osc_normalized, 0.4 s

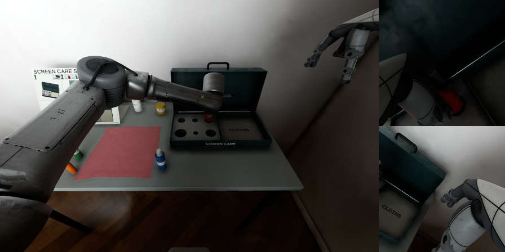R 539 -391 377, 0 0 -100, 100 0 0, 104, tips 9 -10 133, 26 112 135, 7 113 135, -11 43 71. L 719 -105 89, 0 0 -100, -100 0 0, 29, tips 15 -26 134, 25 -72 135, 7 -70 135, -11 -47 60. Base. Head 0 42. Camera 139 -3 523, 74 0 -67, 0 -100 0

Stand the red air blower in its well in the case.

[-0.003, 0.003, 0.002, 0.000, 0.000, 0.000, -1.00, 0.000, 0.000, 0.000, 0.000, 0.000, 0.000, 0.000, 0.000, 0.000, 0.000, 0.000, 0.000, -0.006, -0.002, -0.131, 0.000, 0.000, 0.000, 0.73, -0.007, 0.001, -0.002, 0.000, 0.000, 0.000, 0.000, 0.000, 0.000, 0.000, 0.000, 0.000, 0.001, 0.001, 0.002, 0.000, 0.000]
